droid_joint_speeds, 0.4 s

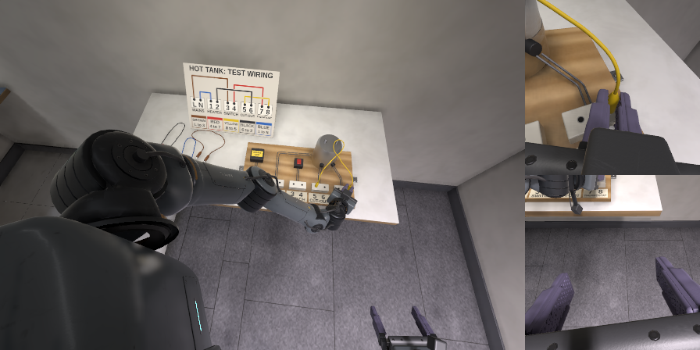R joints 34 48 -60 100 -35 -7 -143, 495 -101 1062, 33 68 -65, 94 -32 14, 94. L joints 35 13 -80 35 34 -46 84, 639 304 899, 73 51 -45, 57 -82 0, 12. Torso joints 656. Base. Head 71 63. Camera 181 60 1770, 15 43 -89, 95 -33 0

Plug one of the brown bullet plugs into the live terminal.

[0.00, 0.00, 0.00, 0.00, 0.00, 0.00, 0.00, 0.00, -0.03, 0.14, -0.01, 0.31, 0.12, -0.14, -0.14, 0.73, 0.000, 0.000, 0.000, 0.000, 0.00, 0.00]
